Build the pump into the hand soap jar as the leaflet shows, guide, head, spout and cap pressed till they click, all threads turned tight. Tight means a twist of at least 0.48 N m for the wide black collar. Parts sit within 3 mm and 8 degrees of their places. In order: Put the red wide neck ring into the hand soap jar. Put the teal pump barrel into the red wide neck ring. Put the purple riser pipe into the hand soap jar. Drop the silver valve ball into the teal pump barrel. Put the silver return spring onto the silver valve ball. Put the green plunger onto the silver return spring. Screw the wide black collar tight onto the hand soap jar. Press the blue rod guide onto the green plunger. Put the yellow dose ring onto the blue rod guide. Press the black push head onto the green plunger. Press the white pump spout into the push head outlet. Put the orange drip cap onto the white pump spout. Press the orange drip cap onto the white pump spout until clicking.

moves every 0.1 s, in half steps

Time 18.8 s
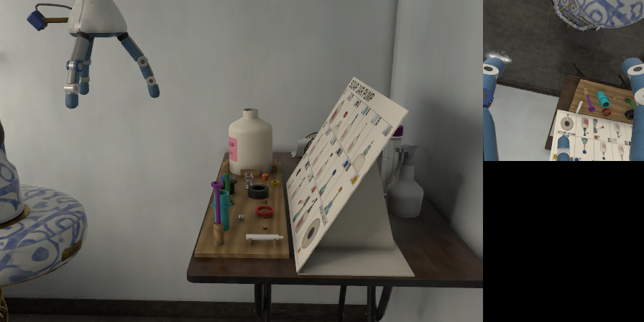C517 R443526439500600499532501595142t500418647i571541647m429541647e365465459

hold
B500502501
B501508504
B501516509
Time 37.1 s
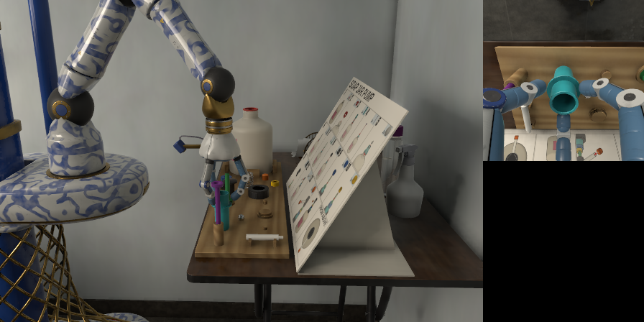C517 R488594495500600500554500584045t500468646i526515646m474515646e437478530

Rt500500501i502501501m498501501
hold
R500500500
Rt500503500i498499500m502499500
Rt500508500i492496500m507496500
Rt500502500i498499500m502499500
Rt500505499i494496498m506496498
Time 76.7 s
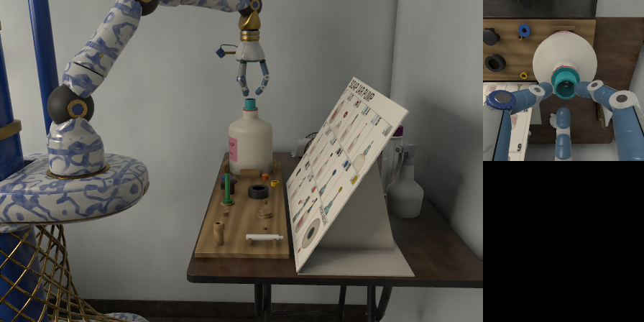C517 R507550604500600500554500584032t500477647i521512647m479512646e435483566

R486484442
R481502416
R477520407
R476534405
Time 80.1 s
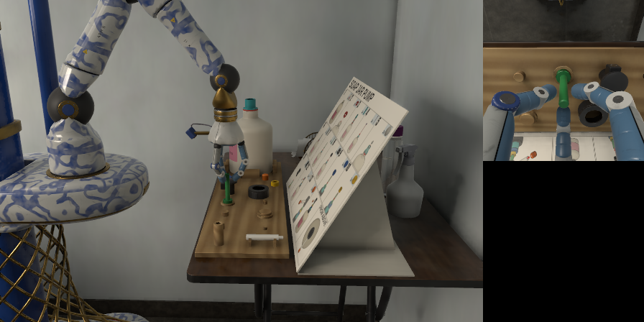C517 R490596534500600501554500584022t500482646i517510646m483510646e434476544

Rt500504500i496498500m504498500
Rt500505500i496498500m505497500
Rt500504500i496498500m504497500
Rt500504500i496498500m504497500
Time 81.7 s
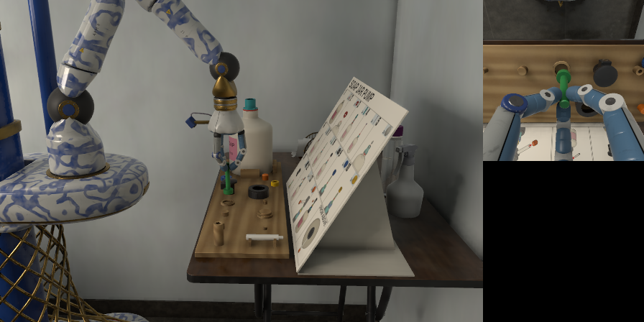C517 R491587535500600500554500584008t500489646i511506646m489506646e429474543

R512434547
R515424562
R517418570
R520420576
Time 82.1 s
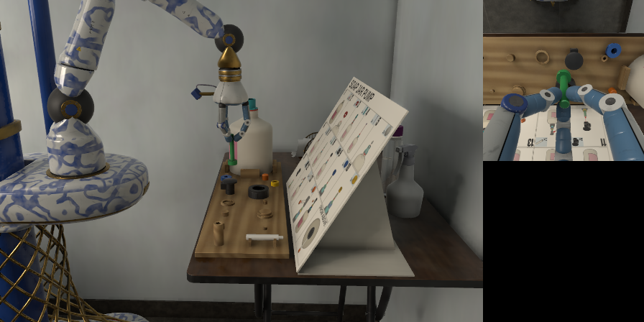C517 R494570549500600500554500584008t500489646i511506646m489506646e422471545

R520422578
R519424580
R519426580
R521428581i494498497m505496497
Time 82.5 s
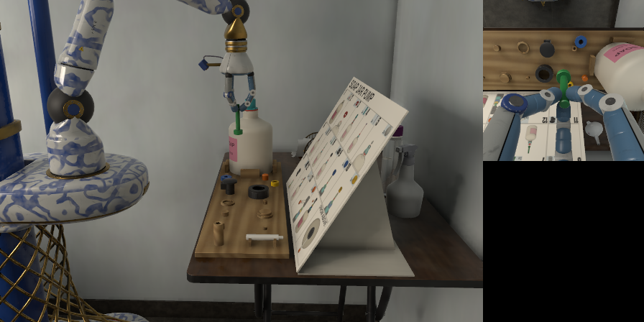C517 R498553566500600500554500584008t500489646i511506646m489506646e421471549

R522430585
R522432587
R523436589
R523440593
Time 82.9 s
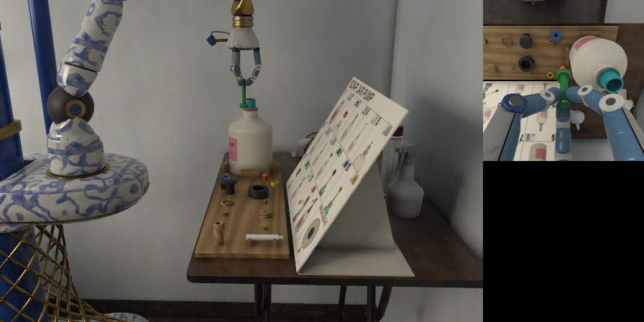C517 R503538585500600500554500584008t500489646i511506646m489506646e426474555

R524452595
R524468595e547544558
R521488579
R513510552
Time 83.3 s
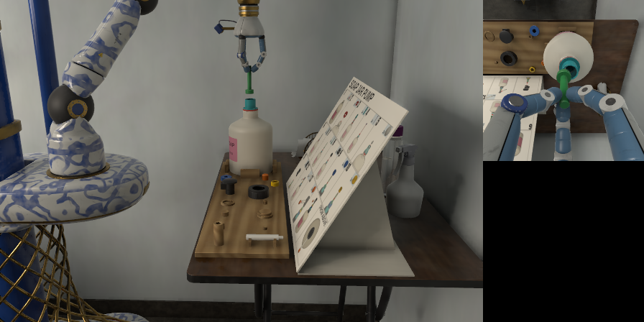C517 R507533603500600499555500584008t500489646i511506646m489506646e435483566

R507518523
R502510510502498500500
hold
hold
hold
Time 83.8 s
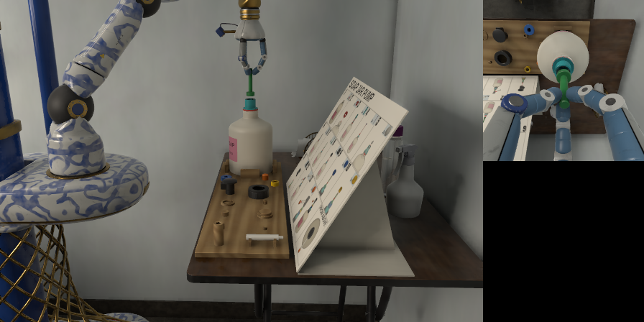C517 R507535605500600500554500584008t500489646i511506646m489506646e436484568

R500500498
R500504498
R500506498
R500508498
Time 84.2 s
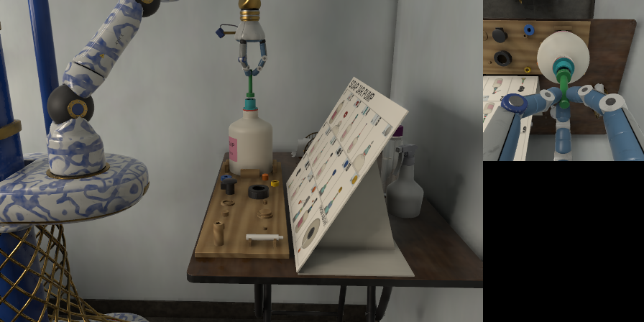C517 R507536605500600500554500584008t500489646i511506646m489506646e436484568

R500508498
R500506500
R500506500
R500508500
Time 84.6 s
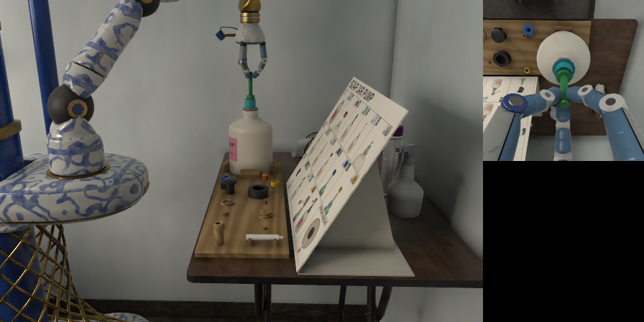C517 R507537605500600500554500584008t500489646i511506646m489506646e436484567

R500508500
R500508500
R500506500
Ri495496497m507497497
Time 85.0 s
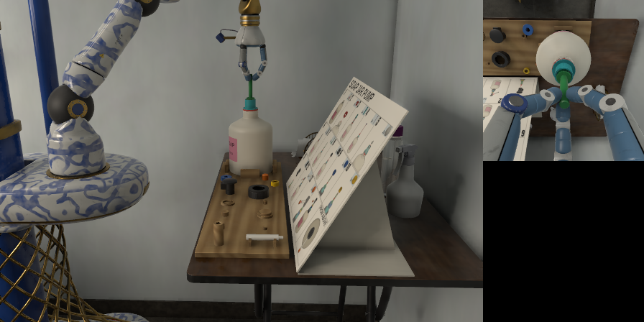C517 R508539605500600500554500584008t500489646i511506646m489506646e436484567

hold
hold
R500516498
R500530498
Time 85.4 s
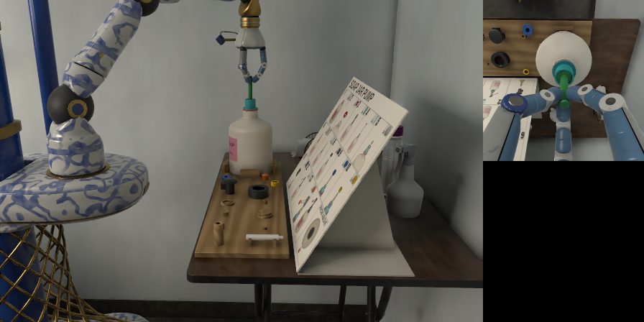C517 R507541605500600500554500584008t500489646i511506646m489506646e436483567

R500526500
R500514500
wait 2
Rt500503499i495498498m504497498
Rt500501499i498499499m501499499
Rt500499500i501500500m499500500
Rt500499500i501501500m499501500
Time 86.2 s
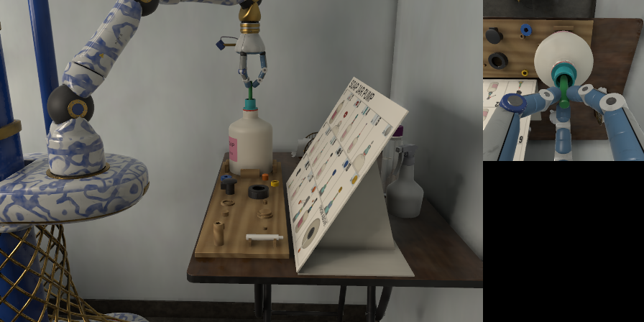C517 R508544605500600500554500584011t500488646i512507646m488507647e435483567

Rt500498500i502501500m499501500
Rt500498500i502501500m498501500
Rt500494500i505503500m495503500
Rt500488500i509506500m491506500
Rt500484500i513508500m487508500
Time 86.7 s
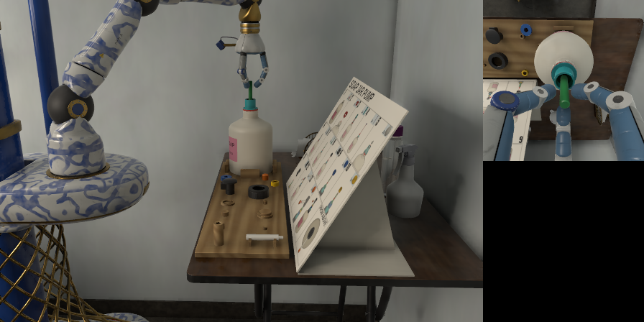C517 R508544605500600500554500584022t500481646i517509646m484510646e435483567

Rt500482500i516509500m485509500
Rt500482500i517510500m484509500
Rt500487500m487507500
hold
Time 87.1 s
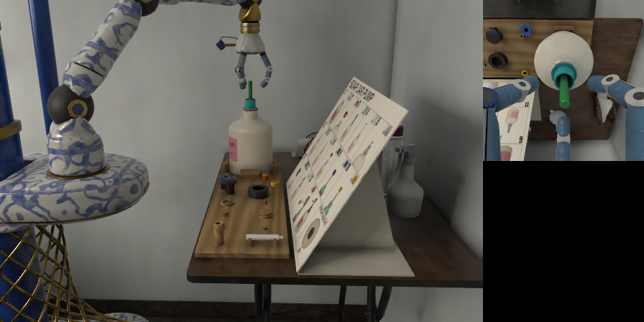C517 R508544605500600500554500584067t500458646i536521646m465521647e435483567

hold
hold
R500498500
hold
R500494500
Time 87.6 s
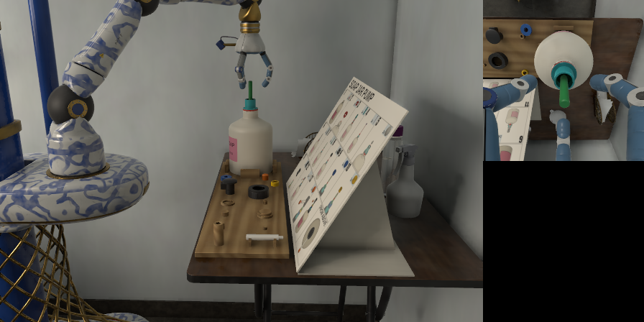C517 R508544605500600500554500584071t500457646i538522646m462522647e435483567

R500486500
R500476500
R500468498
R501464485500492500500
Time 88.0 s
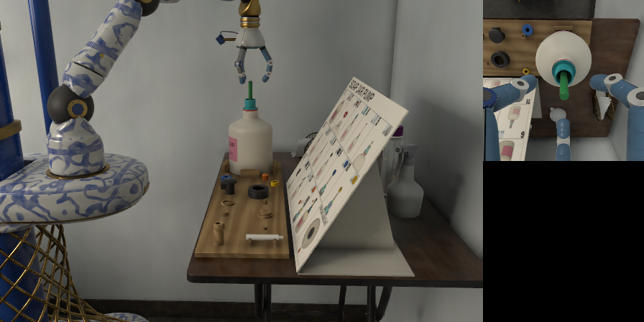C517 R507539605500600500554500584071t500457646i538522646m462522647e436483567

R502464469500484500500
R506480440500476500500
R507504415500468500500
R507526405500464500500
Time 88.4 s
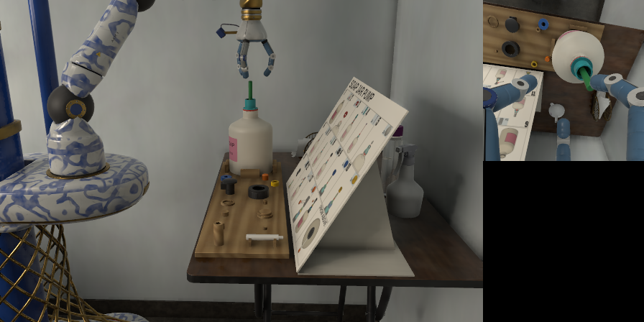C517 R509536592500600501538499592071t500457646i538522646m462522647e434480561

R505542407498464500500
R506556413498464500500
R506564419500464500500
R505570423500464498500
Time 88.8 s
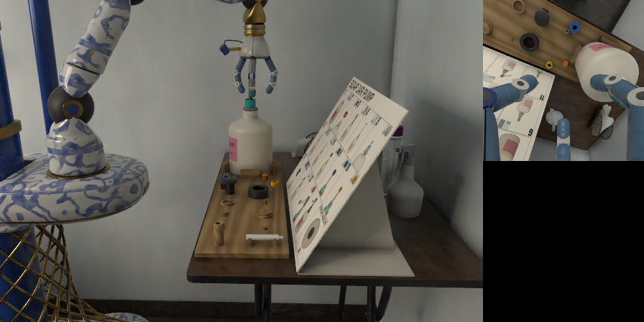C517 R510547573499600501511499599071t500457646i538522646m462522647e432477552

R504576430498464498500
R505582436498464500500
R504586442500464500500
R504590448500464498500e523512491
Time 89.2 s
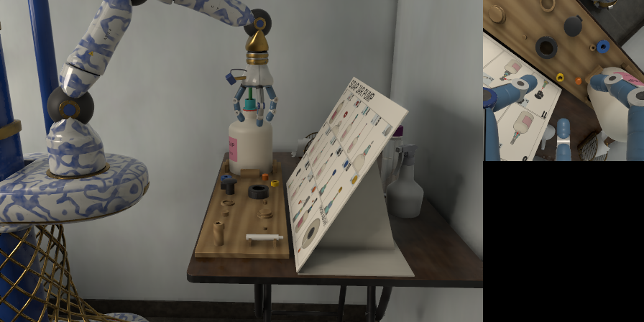C517 R511566559499600500483500599071t500457646i538522646m462522647e435478548

R503592454500464498500
R503596463500464498500
R501598467500464498500
R501596475500464498500
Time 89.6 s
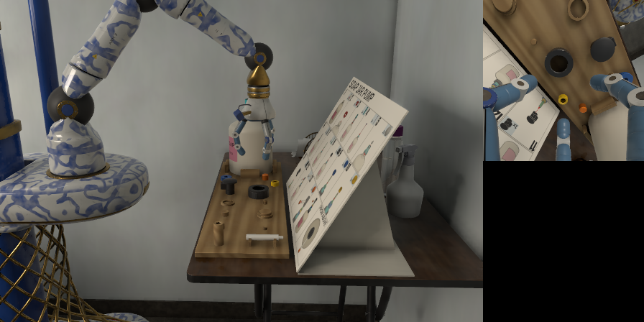C517 R512587550499600500456499590071t500457646i538522646m462522647e443482545

R501588484500466498500
R500568490500476498500
R499542494500486498500
R498520498
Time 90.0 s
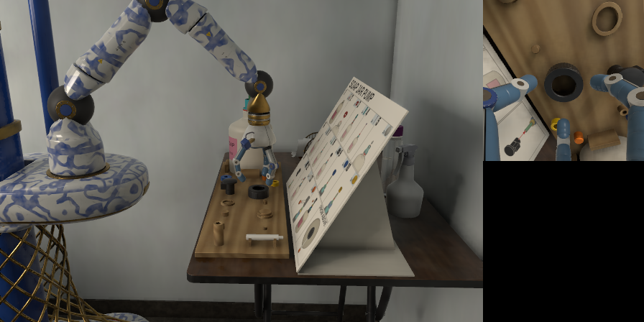C517 R512602548500600500440500580071t500457646i538522646m462522647e450488543

hold
R500500502500500500500
hold
R500500500
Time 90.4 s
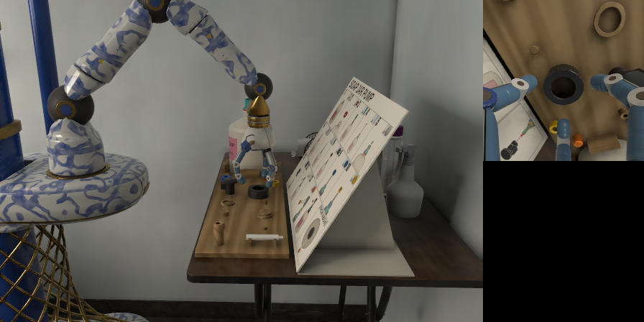C517 R512603548500600500439500580071t500457646i538522646m462522647e450488543

R500510498
R500522498
R500530500
R500530500
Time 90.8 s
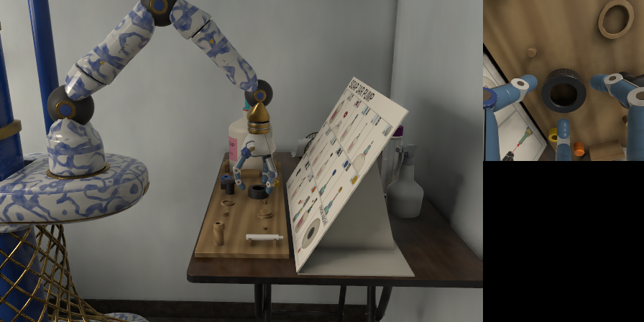C517 R512608548500600500439500580071t500457646i538522646m462522647e452490543

R498522500
R500512500
hold
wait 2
Rt500502500i498499500m502499500
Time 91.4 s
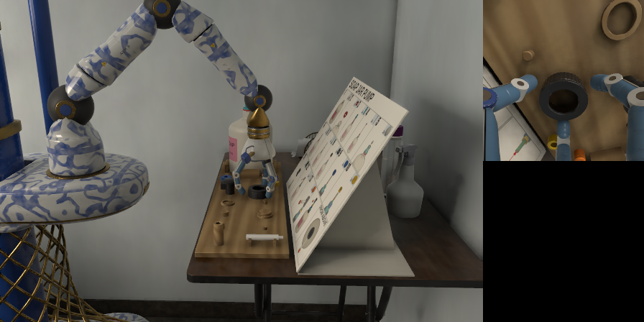C517 R512610548500600500439500580071t500457646i538522646m462522647e453491543

Rt500508500i493496500m507496500
Rt500512500i490494500m510494500
Rt500507500i493496500m506496500
Rt500503499i495497499m505497499
Rt500506498i491495497m510494497
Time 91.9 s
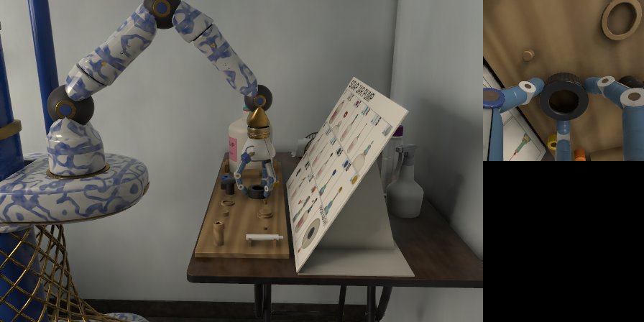C517 R512610548500600500439500580054t500465646i531518646m469517647e453491543

Rt500511497i486492496m515492495
hold
Ri487493496
hold
R500498500
R500490500
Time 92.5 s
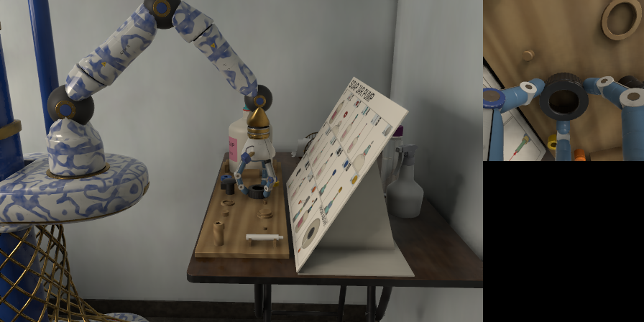C517 R512610548500600500439500580052t500467646i530517646m470517646e453491543

R500482500
R500468500
R500454500500498500500
R500436508500492500500
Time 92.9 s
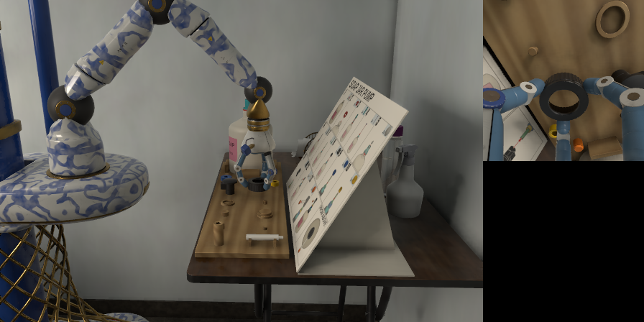C517 R512604548500600500439500579052t500467646i530517646m470517646e450488543

R499420516500484500500e463468508
R498408529500472500500
R496402540500464502500
R497400546500462502500
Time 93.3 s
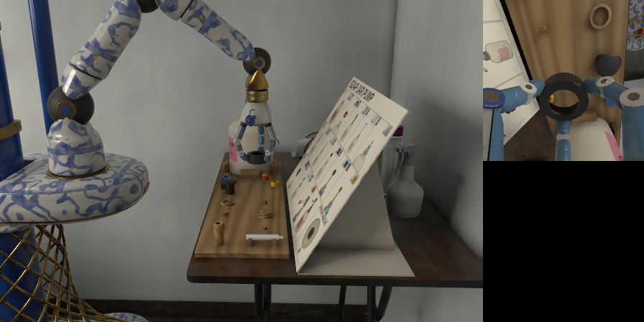C517 R511584553500600500425500566052t500467646i530517646m470517646e441481544

R498402551500462500500
R497404556500462500500
R496406560500462502500
R495408564500462502500
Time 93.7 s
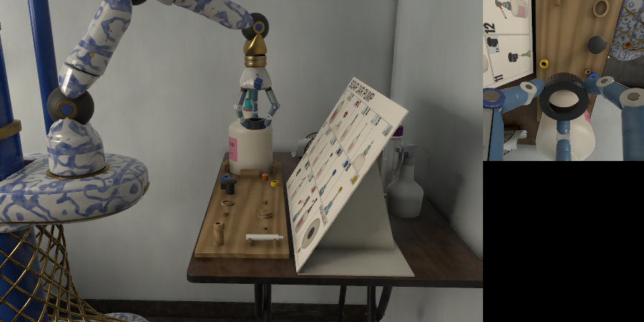C517 R510563565500600500410500543052t500467646i530517646m470517646e435477545

R495410566500460500500
R496414570500460500500
R497418574500462502500
R496424578500462502500
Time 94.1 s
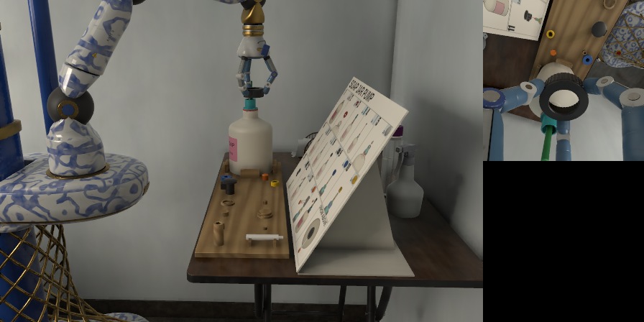C517 R509543580501600500401501515052t500467646i530517646m470517646e435477549

R495428583500462502500
R494442589500462502500
R494462589500462500500
R496496570502472500500
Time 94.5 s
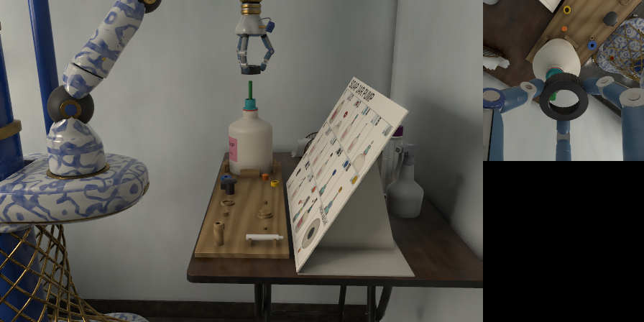C517 R508530599500600499401500486052t500467646i530517646m470517646e440483557

R497528546502484500500
R499546523
R499554506
R500558500e496496499
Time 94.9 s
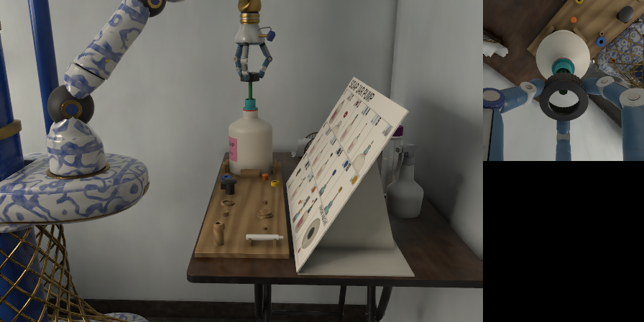C517 R508539605500600500402500479052t500467646i530517646m470517646e441484559

R500558500e496498501
R500544500500500500500e498498500
R500528498
hold
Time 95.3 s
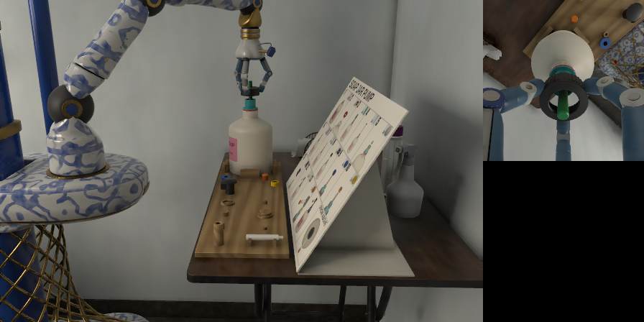C517 R508549605500600500402500479052t500467646i530517646m470517646e441484559

R500502500
hold
hold
R500502500
R500504500
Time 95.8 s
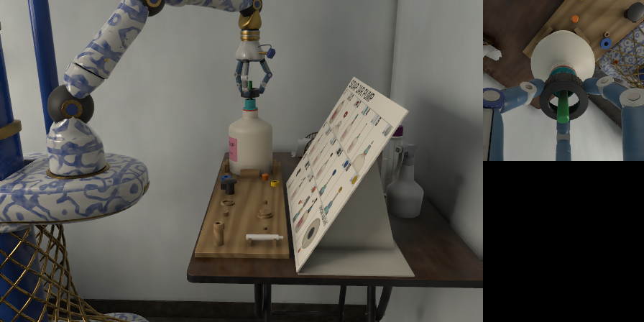C517 R508550605500600500402500479052t500467646i530517646m470517646e441484559

R502506500
R502506500
R500508500
R500510500
